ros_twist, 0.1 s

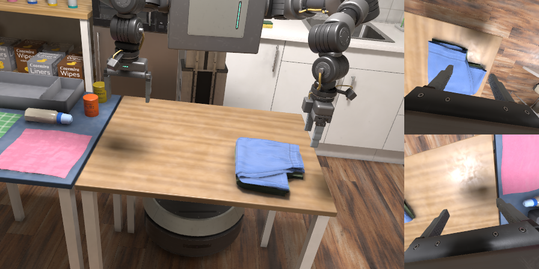R 462 -301 212, 0 0 -100, -15 -99 0, 109. L 618 239 186, 1 0 -100, 99 -15 1, 82. Base. Camera 1491 -213 723, -84 12 -53, 9 99 9

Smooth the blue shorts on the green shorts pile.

right_twist: {linear: {x: 0.000, y: 0.000, z: 0.000}, angular: {x: 0.00, y: 0.00, z: 0.00}}
right_gripper: {position: 0.109}
left_twist: {linear: {x: -0.119, y: 0.102, z: 0.088}, angular: {x: 0.02, y: 0.07, z: 0.01}}
left_gripper: {position: 0.092}
cmd_vel: {linear: {x: 0.000, y: 0.000}, angular: {z: 0.00}}
